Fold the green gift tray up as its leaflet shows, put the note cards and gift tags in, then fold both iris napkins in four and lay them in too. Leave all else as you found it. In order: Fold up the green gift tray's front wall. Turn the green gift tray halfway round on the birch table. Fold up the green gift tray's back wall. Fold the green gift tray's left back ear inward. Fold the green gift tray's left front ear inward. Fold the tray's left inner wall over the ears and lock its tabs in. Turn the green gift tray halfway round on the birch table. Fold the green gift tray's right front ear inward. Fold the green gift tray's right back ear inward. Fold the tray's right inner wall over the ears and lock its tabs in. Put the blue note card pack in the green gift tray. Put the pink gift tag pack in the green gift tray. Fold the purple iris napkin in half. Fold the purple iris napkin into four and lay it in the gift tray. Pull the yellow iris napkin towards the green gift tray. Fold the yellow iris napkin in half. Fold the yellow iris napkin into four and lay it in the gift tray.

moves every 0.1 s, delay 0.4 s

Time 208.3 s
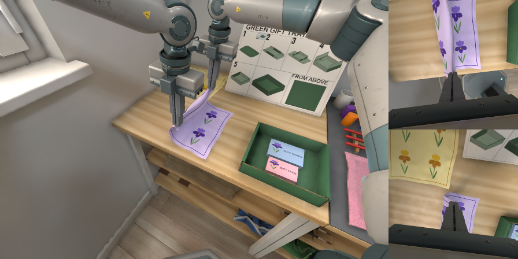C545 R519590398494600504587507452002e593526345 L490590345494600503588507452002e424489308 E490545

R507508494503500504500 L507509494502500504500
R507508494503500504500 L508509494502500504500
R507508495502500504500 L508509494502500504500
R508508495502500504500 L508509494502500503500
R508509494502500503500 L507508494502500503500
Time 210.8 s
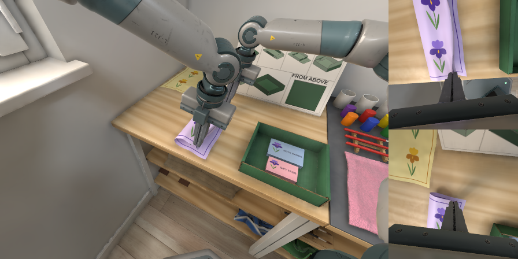C545 R535603389488599506587514453002e614533337 L506603336488599506587513453002e443492312 E490545

R497509500497500494500 L496509500497500494500e483513508
R495509501498500495500 L495509501498500495500e486512507
R494508502 L494509502498500497500e489511506
R493507503499500498500 L493508502e491509505
R494506503 L493507503499500499500
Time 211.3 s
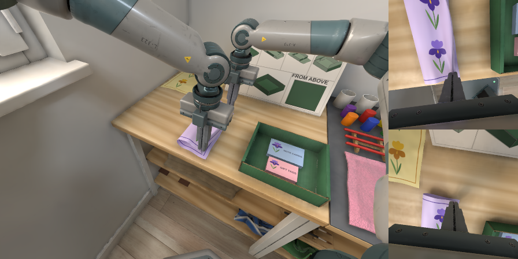C545 R538607387500600499588500452002e607533341 L508606335500600499588500452002e436497315 E490545

R495504502500500499500 L495504501
R497502500500500499534 L497501500500500499534
hold
L499499499
hold
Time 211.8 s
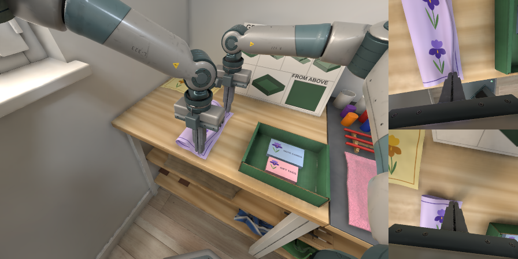C545 R535611389504600497588495452002e602534343 L506611336504600497588495452002e432501317 E490545

R500498499 L499498499
R499491499 L499492499
R499483499 L500484499
R499474499 L500475499
R499469499 L499469499
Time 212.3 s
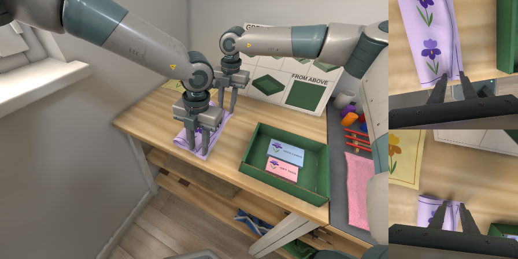C545 R535611389505600497588494452036e602534343 L506611336505600497588494452036e431501317 E490545

R499465499 L499466499e496486490
R500467499 L499467499
R500476499 L500477499
L500488499
hold
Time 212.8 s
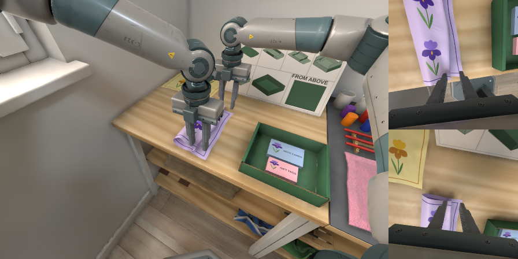C545 R535604389505600497588495452036e602531343 L506604336505600497588494452036e429498315 E490545

R499499499
hold
hold
hold
hold
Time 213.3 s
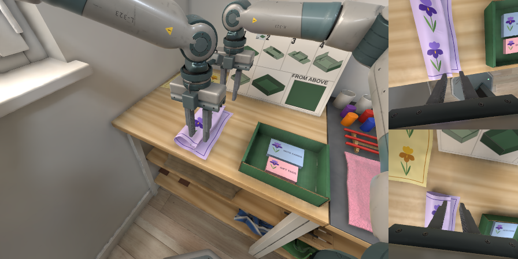C545 R535595389505600497588494452036e601527342 L506595336505600497588494452036e428494312 E490545

R493499501501500501500 L495500504501500501500
R486499503 L490500508501500502500
R482499505501500502500e487499505 L486500511501500502500
R481500505501500502500 L485500511501500502500
R483500506501500502500 L486500510501500502500
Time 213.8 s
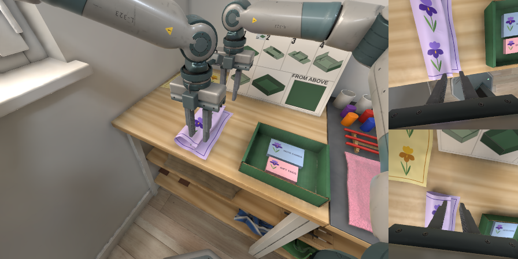C545 R535595389504600497588495452036e601527342 L505595337505600497588495452036e428494312 E490545

R484500505501500502500 L487500509502500502500
R485500505502500502500 L487501509
R485501505 L486503508501500501500
R485504506501500501500 L486506507
R486508506 L487508506
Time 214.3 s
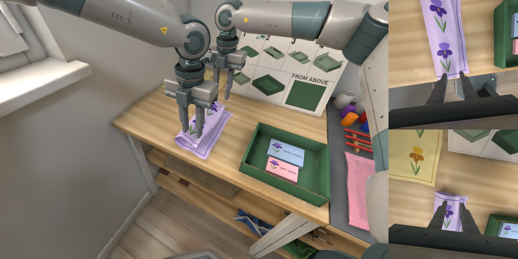C545 R528595392502600498588497452036e597526344 L500595341502600498588498452036e426495312 E490545

R490511504 L491511504
R495513502 L496513501e502506504
R498514500 L499515499e504506505
R499516499 L500515499
R499516499 L499516499
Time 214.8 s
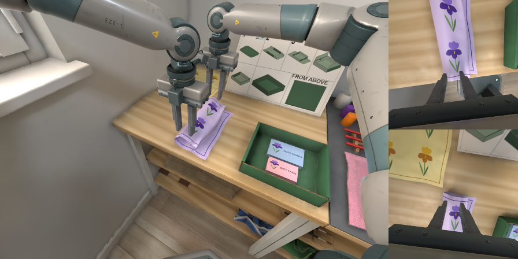C545 R521598395500600499588500452036e591528346 L494598345500600499588499452036e423497313 E490545

R499516499500500500506 L499516499500500500506
R498515500 L497516499
R497515500500500500509 L497515500501500500509
R496515501 L496515501
R495514501 L495514501
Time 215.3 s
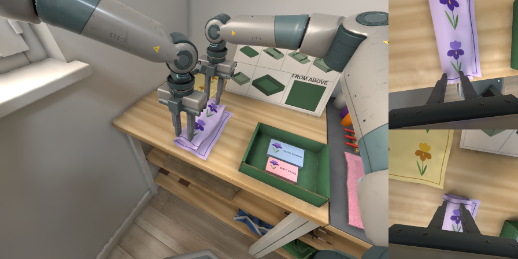C545 R520605395500600500588500452036e590532347 L494605345500600499588499452038e424499315 E490545

R496511501 L496511501500500500500
R498509499 L497507500
L499503500
hold
hold
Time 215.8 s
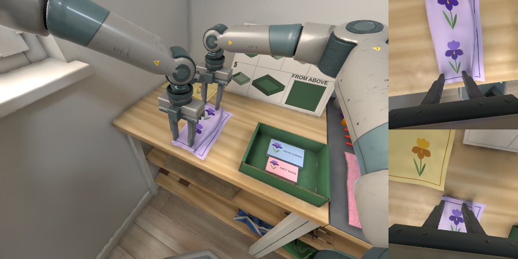C545 R519611396499600500588500452050e589536349 L492613346500600500588500452051e423504317 E490545

hold
R502500499 L501500499
R503500498500500500507 L502500498500500500506
R504500497 L503500497
R504500497501500500512 L504500497500500500511
R504500497 L504500497
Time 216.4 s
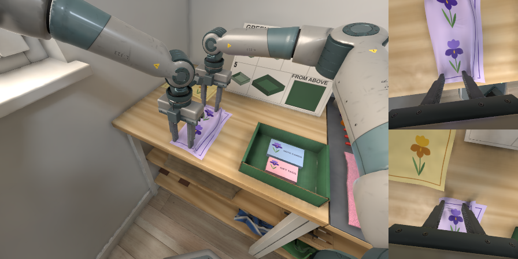C545 R519613396500600499588500452050e589537349 L492613346500600500588500452051e423504318 E490545

R504500497500500499506 L503500497500500500506
R504500497 L503500497
R504500497500500500507 L503500497500500500506
R504499497 L504500497
R504499497500500500506 L504500496500500500507e505500500
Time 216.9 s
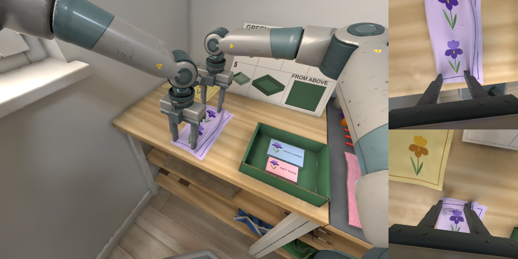C545 R520613395500600500588500452068e591537348 L494613345500600500588500452069e425504318 E490545

R504500497e501499499 L504500496e505500500
R504500497500500500506 L503500497500500500506e504500501
R504499497 L503500497
R504499497500500500506 L503500497500500500506
R503499497 L504500497
